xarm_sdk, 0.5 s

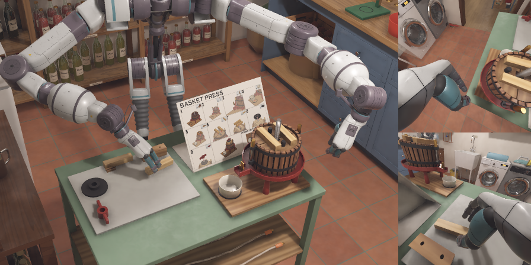R 572 -131 69, -16 34 -93, 91 41 0, 54, tips 21 21 153, 30 95 154, 6 95 155. L 820 511 246, -53 -3 -85, -76 47 45, 3, tips 21 -41 153, 24 -76 155, 9 -54 93. Base. Camera 2112 -333 1449, -76 20 -62, 23 97 3
right.set_servo_cartesian([572.5, -131.1, 69.0, -179.8, -22.3, 114.3])
right.set_gripper_position(383)
right.move_thumb(21.3, 20.8, 153.0)
right.move_index(30.0, 94.9, 154.5)
right.move_middle(5.7, 94.8, 154.6)
left.set_servo_cartesian([820.0, 511.4, 246.0, 152.0, -15.7, -113.5])
left.set_gripper_position(25)
left.move_thumb(21.5, -41.0, 152.7)
left.move_index(23.6, -75.6, 155.5)
left.move_middle(8.6, -54.0, 93.0)
base.move(0.0, 0.0, 0.0)

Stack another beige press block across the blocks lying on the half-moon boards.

right.set_servo_cartesian([572.0, -129.0, 49.1, -179.8, -22.2, 114.3])
right.set_gripper_position(302)
right.move_thumb(21.4, 26.9, 153.0)
right.move_index(30.0, 88.6, 154.5)
right.move_middle(5.7, 87.9, 154.6)
left.set_servo_cartesian([820.0, 511.2, 245.8, 152.0, -15.7, -113.5])
left.move_thumb(21.4, -40.8, 152.7)
left.move_index(23.5, -75.7, 155.5)
left.move_middle(8.5, -54.7, 92.2)
base.move(0.0, -0.1, 0.0)
